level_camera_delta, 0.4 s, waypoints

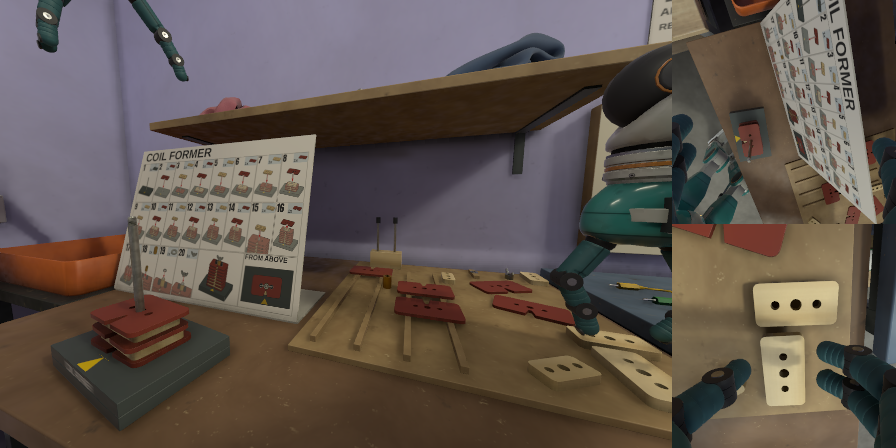R 305 128 221, 0 100 0, 94 0 -35, 48, tips 0 -33 146, 12 32 147, -12 32 147. L -319 -218 361, 4 99 14, 59 -14 79, 126, tips 0 75 145, 12 -74 147, -12 -74 147. Base. Head -3 6. Camera 182, 0 10 100, 100 0 0

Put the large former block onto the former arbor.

R499533498500500500501t500500500i500501500m500500501 L500500500 B500500500 E500501
